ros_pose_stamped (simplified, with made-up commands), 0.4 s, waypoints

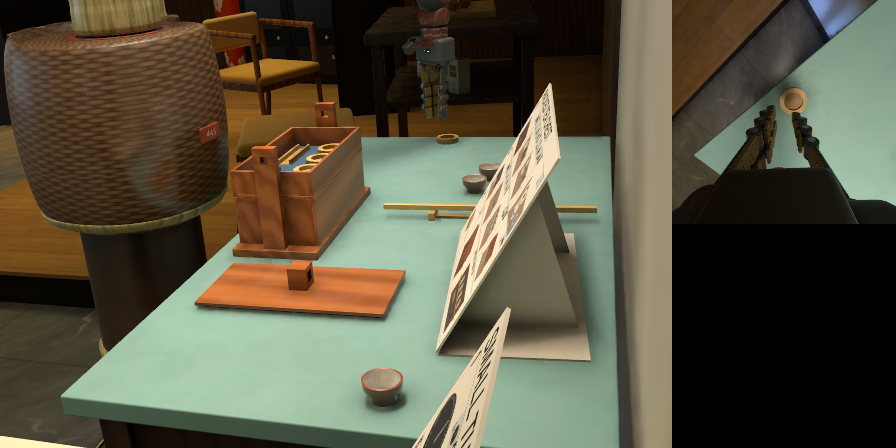R 414 685 861, 0 -1 -100, 87 -49 0, 26. Base. Camera 1029 -1159 1313, -42 84 -35, 90 42 -9
pose: {position: {x: 0.4139, y: 0.6847, z: 0.8611}, orientation: {x: 0.863, y: 0.506, z: -0.004, w: 0.002}}
gripper: {position: 0.0257}
base: {forward: 0.0000, left: 0.0000, turn_left: 0.000}

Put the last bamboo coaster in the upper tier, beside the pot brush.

pose: {position: {x: 0.4156, y: 0.6961, z: 0.8507}, orientation: {x: 0.866, y: 0.499, z: 0.002, w: -0.003}}
base: {forward: -0.0001, left: 0.0000, turn_left: 0.000}
